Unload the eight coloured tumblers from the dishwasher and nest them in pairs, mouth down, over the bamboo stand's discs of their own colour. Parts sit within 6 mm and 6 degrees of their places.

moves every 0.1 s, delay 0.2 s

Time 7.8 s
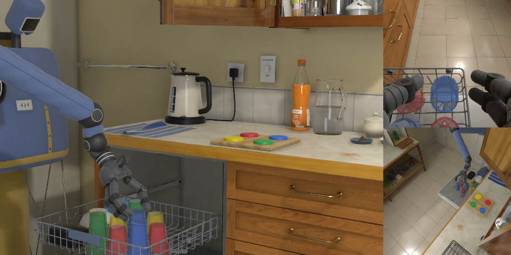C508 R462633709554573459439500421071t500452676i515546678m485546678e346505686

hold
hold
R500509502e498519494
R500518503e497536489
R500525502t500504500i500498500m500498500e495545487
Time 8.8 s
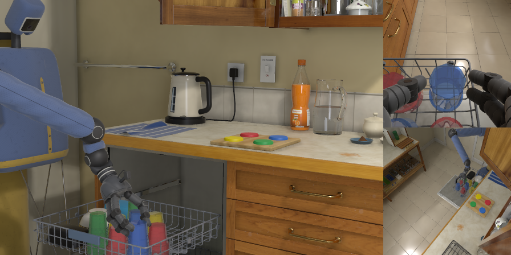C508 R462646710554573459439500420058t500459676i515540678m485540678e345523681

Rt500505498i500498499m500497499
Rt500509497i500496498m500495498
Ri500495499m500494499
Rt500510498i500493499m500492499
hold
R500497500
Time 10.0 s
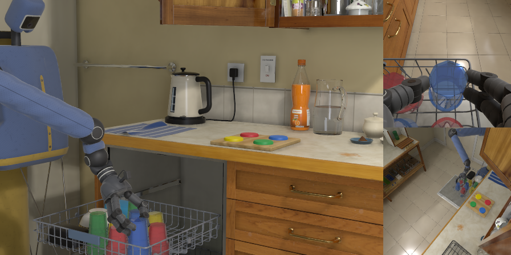C508 R462644710554573459440500420051t500463676i515536678m485537678e345522681

R500475501e499481499
R500472501e498478499
R500473501e499479499
R500474501e499480499
R499477501e499481499
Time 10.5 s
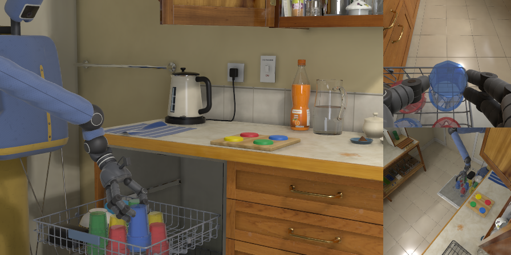C508 R462634710555573459440500420051t500463676i515536678m485537678e345511681

R499476501e499481499
R500476501e500480500
R500479502e500483500
R500483502e500487499
R499481501e500485499
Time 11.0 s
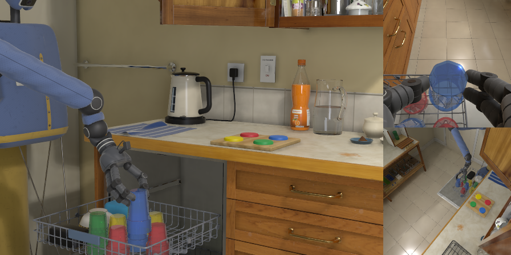C508 R462620710555573459440501420051t500463676i515536678m485537678e345499681

R500479501e499483499
R500479502e499483499
R500477501e499482499
R499477501e499481499
R499478501e499482499
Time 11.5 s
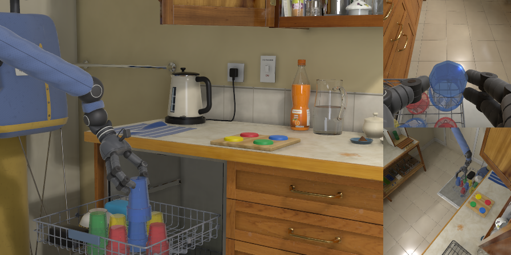C508 R462610710555573459440501420051t500463676i515536678m485537678e345489681

R500478502e500483499
R500477502e499481499
R500474501e499479499
R499474501e499479499
R499476502e499480499
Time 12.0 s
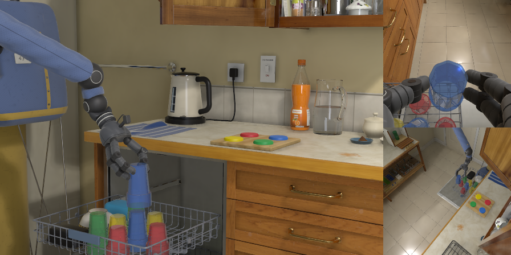C508 R462599710554573459440501420051t500463676i515536678m485537678e345478681

R500476502e500480499
R500476501e499480499
R500475501e499479499
R500475501e499479499
R500475502e499480499
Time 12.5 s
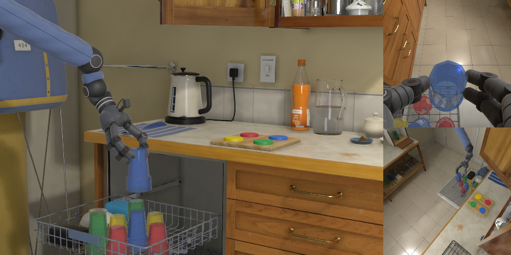C508 R462587710555573459440500420051t500463676i515536678m485537678e345465681

R499474502e499480499
R499475502e499480499
R500476501e499480499
R500477501e499480499
R500476502e499480499
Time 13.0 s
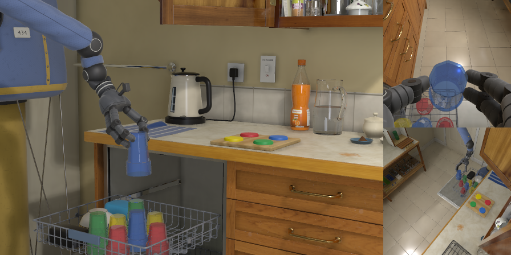C508 R462574710554573459440500420051t500463676i515536678m485537678e345453681

R500475502e499480499
R499475502e499480499
R499476501e499480499
R500476501e499480499
R500476502e499480499
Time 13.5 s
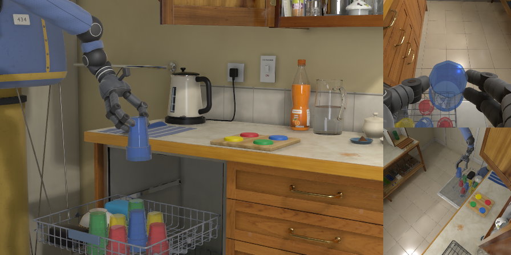C508 R462562710554573459440500420051t500463676i515536678m485537678e345441681

R500478502e500481499
R499481502e500483499
R499485502e499488499
R500488502e499493499
R500491501e499496499
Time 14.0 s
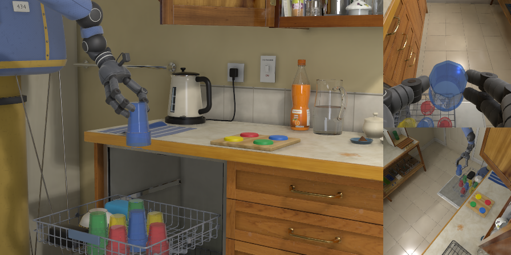C508 R462551710554573459440500420051t500463676i515536678m485537678e345429681

hold
hold
hold
hold
hold
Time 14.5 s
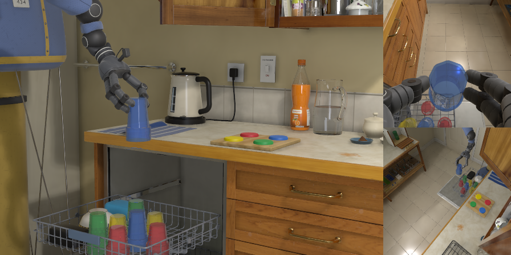C508 R462548710554573459440500420051t500463676i515536678m485537678e345426681

R499497501 B500499501
R497497501499501500500 B500498503
R496498499 B500497504
R496499499500501500500 B499496506
R495498498500502500500 B499495508
R493497497500502500500 B499493509
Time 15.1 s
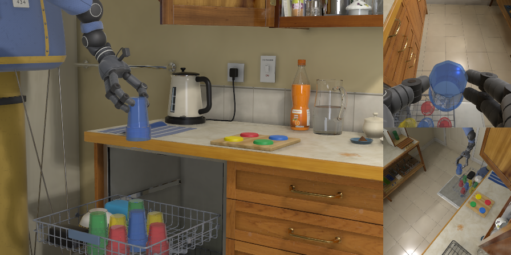C508 R462548710554573459439500420051t500463676i515536678m485537678e346426681

R492498496500502500500 B500492510
R491498495500503500500 B500491512
R491498496500503500500 B499490514
R490498495499503500500 B499489515
R488498495499504500500 B499488517
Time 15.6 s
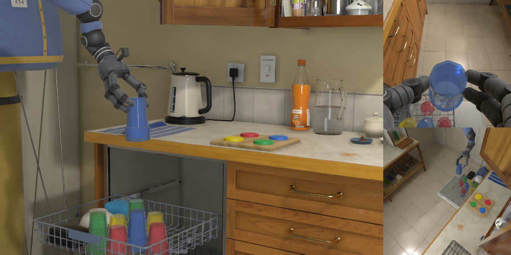C508 R462548710554573459439500421051t500463676i515536678m485537678e348426678

R488498494500504500500 B499487518
R488499493500504501500 B499487518
R487498492500504500500 B499486519
R486498492500505500500 B499485521
R485498492500505500500e493499497 B499484522
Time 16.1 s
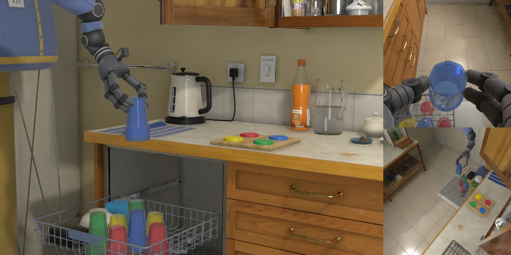C508 R462548710554573459439500421051t500463676i515536678m485537678e353426674

R485498492499505500500e493499497 B498484522
R484498491499505501500e494500497 B498484522
R484499491500505501500e492501496 B499483523
R484499491500505500500e492500496 B499483524
R484499491500505500500 B499483524
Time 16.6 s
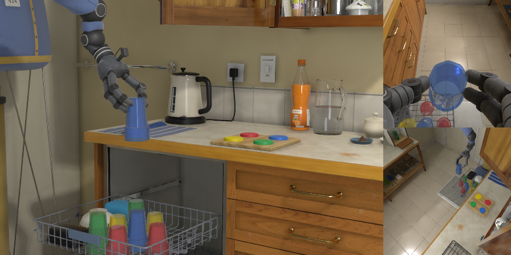C508 R461548709554573458439500421051t500463676i515536678m485537678e359425670

R483498491499505500500 B499483524
R484498491499505500500 B498482524
R484498491499505500500 B498483524
R483497491500505500500 B499483523
R484498491500505500500 B499483523
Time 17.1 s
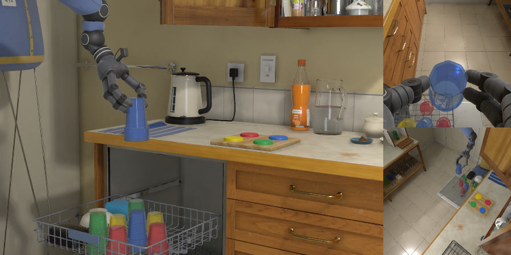C508 R461548709554573458439500421051t500463676i515536678m485537678e368425665

R485498491500505501500 B499483523
R485498492500505501500 B499484522
R485498492499505500500 B499485521
R485499493499505500500 B498485521
R486498494499504500500 B498485520
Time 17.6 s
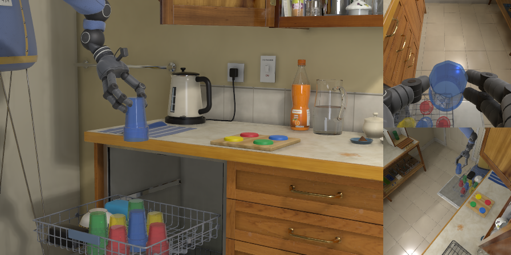C508 R461548709554573458438500421051t500463676i515536678m485537678e376424661

R487498493500504500500e494499496 B499486519
R487498493500504500500 B499487518
R488499494500504500500 B499488517
R489499495499503500500 B499489515
R490498496499503500500 B499490514
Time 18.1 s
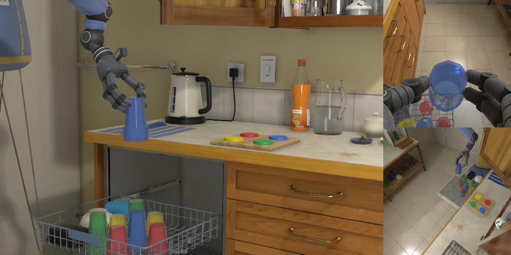C508 R460548709554573458438500421051t500463676i515536678m485537678e385423659

R491498496500503501500 B499491512
R492498497500503501500 B500492511
R493498497 B500493510
R494498498499502500500 B499494508
R494498498 B499496506
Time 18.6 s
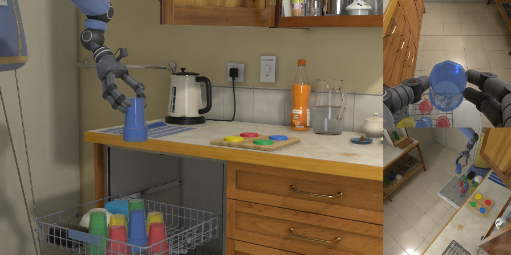C508 R460548708553573458438500422051t500463676i515536678m485537678e392423659

R495498500 B500497504
B500498503
R501498503t500508499m500491498
R506498506500499500500 B500499501
R505498506 B499499502
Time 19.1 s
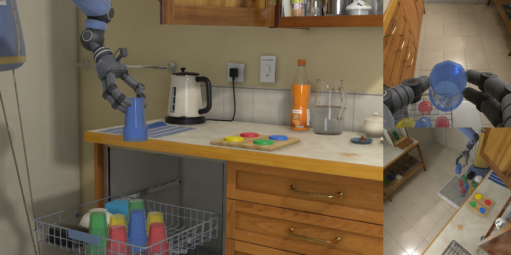C508 R460548708553573458438499421051t500463676i515536678m485537678e395423659

R501499502 B498498504
R497498498500501499500 B498497505
R496498496500502499500 B497496507
R496498495 B496495509
R495498495500502500500 B496494511
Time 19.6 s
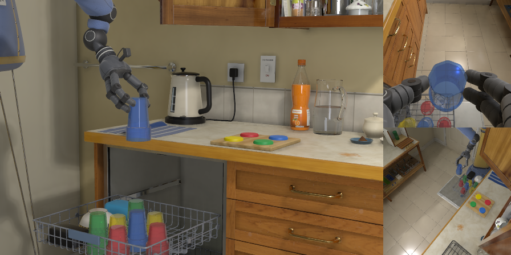C508 R462548710554573458439500420051t500462677i515535678m485536678e396423659

R495498494500503500500 B496493512
R495499494500503500500e495498496 B495492513
R494499492500503500500e494499495 B494491515
R493497491500503500500 B493491516
R493497491500504500500 B493490517
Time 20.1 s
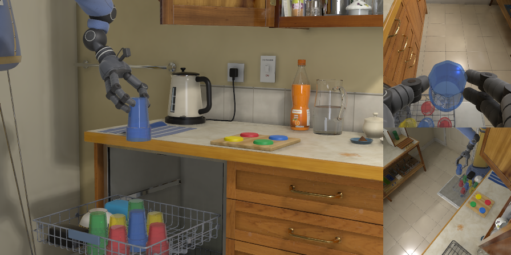C508 R463548710554573459439500421051t500462677i515535678m485536678e398423659

R493498490499504500500 B492489518
R493499489499504500500 B492488520
R492499488500504500500 B492488521
R492498488500505500500 B492488522
R492498487500505500500 B491487522
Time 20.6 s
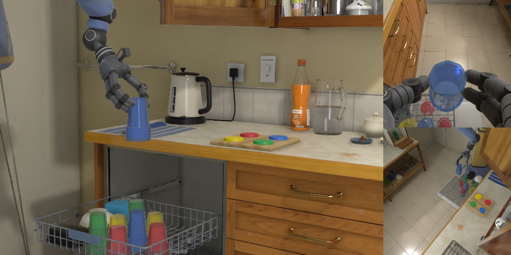C508 R462548710554573458439500421051t500462677i515535678m485536678e402422659

R492498488499504500500 B490486523
R491498487499504500500 B490486524
R490498486500505500500 B491486524
R491499486500506500500 B491486524
R492499486500505500500e492499491 B490486524
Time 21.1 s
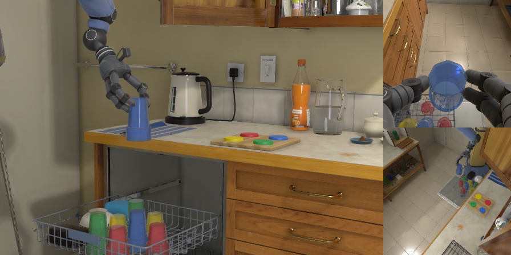C508 R462548710555573459440500420051t500462677i515535678m485536678e408423659

R491498487499505500500e495497494 B490486524
R490497486499505500500e494496493 B490485524
R491498487500505500500e494495494 B490485524
R491499486500505500500e494495493 B490486524
R491498486499505500500e496495495 B491487524
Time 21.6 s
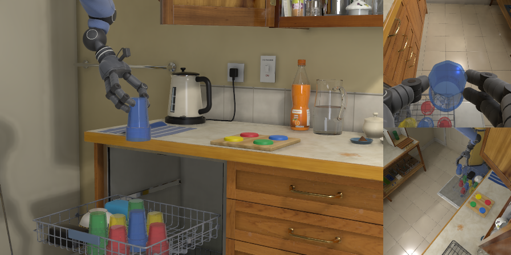C508 R462548710554573459439500420051t500462677i515535678m485536678e414421660

R492498487499505500500e496495495 B491486523
R492498488500505500500e495495495 B491486523
R491498487500505500500e494496492 B491487522
R491498487500504500500e494497493 B492488521
R492498489499504500500e496497493 B492489520
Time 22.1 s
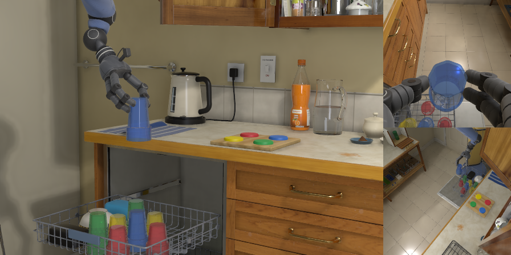C508 R463548710554573459439500420051t500462677i515535678m485536678e420417663

R493498490499504500500e497497495 B492489519
R493498491500504500500e496497495 B493489518
R493499491500504500500e496498493 B493490516
R494499491500503500500e496499494 B494491515
R494498492499503500500e497499493 B494492514
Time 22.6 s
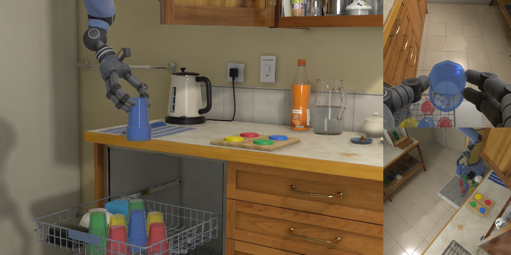C508 R463548711554573459440500420051t500462677i515535678m485536678e425415666

R494498493e497499494 B495493513
R495498495500502500500e497499495 B496494511
R496498496500502500500e497500494 B496495509
R496498496500502500500e497501494 B497495508
R496498496e497501495 B497496506
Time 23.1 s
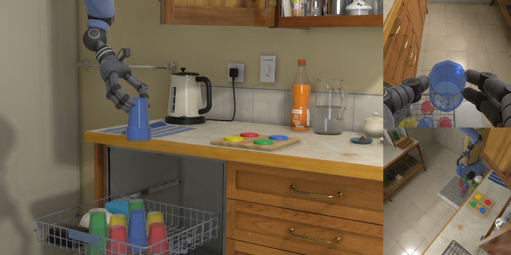C508 R463548711555573459440500420051t500462677i515535678m485536678e429413669

R497498498500501500500e497501494 B498497504
B499499503
R498498501
hold
hold
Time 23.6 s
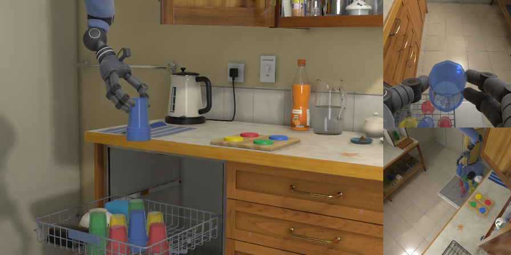C508 R463548711554573459440500420051t500462677i515535678m485536678e430412670

R498498500
hold
hold
hold
hold
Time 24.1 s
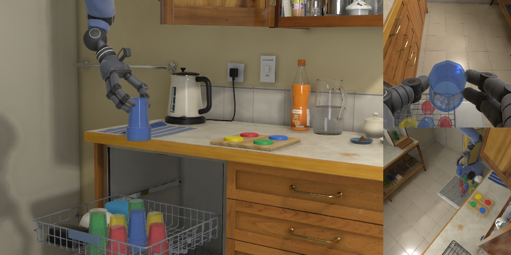C508 R463548711554573459440500420051t500462677i515535678m485536678e430412670

R508488500500498500500
R519478499500497500500
R530471498500495500500
R539469499500493500500
R546470500501491500500e475498463
